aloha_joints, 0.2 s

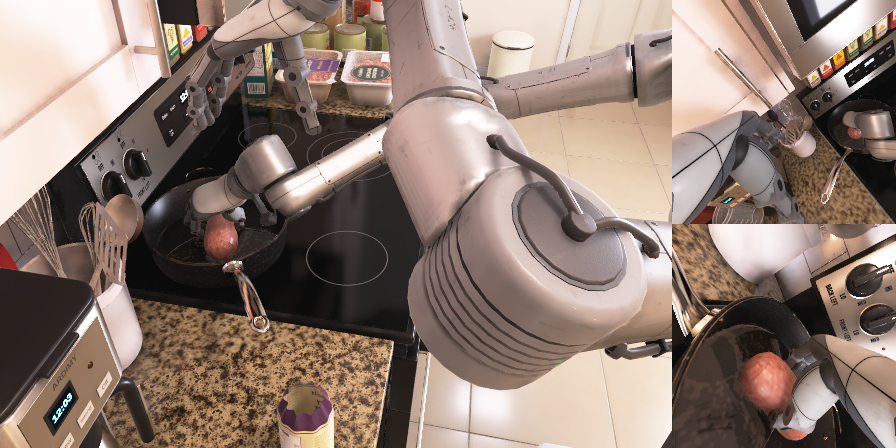R joints 69 19 -74 48 35 -53 34, 883 -129 43, 14 -40 -91, 94 33 0, 44, tips 13 17 134, 25 77 136, 7 77 136, -11 78 131. L joints 94 55 -59 108 74 -94 71, 675 126 447, 0 0 -100, -100 0 0, 104, tips 9 10 133, 25 -112 135, 7 -113 135, -11 -113 131. Torso joints 832. Camera 468 680 756, 17 -76 -62, -98 -21 0
[1.646, 0.955, -1.023, 1.878, 1.283, -1.636, 1.241, 1.00, 0.009, 0.010, 0.133, 0.025, -0.112, 0.135, 0.007, -0.113, 0.135, -0.011, -0.113, 0.131, 1.208, 0.334, -1.294, 0.830, 0.603, -0.919, 0.591, 0.42, 0.013, 0.017, 0.134, 0.025, 0.077, 0.136, 0.007, 0.077, 0.136, -0.011, 0.078, 0.131, 0.832]

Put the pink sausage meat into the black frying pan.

[1.646, 0.956, -1.022, 1.878, 1.283, -1.636, 1.242, 1.00, 0.009, 0.010, 0.133, 0.025, -0.112, 0.135, 0.007, -0.113, 0.135, -0.011, -0.113, 0.131, 1.210, 0.337, -1.291, 0.836, 0.605, -0.924, 0.590, 0.59, 0.012, 0.011, 0.134, 0.025, 0.091, 0.136, 0.007, 0.091, 0.135, -0.011, 0.092, 0.131, 0.832]
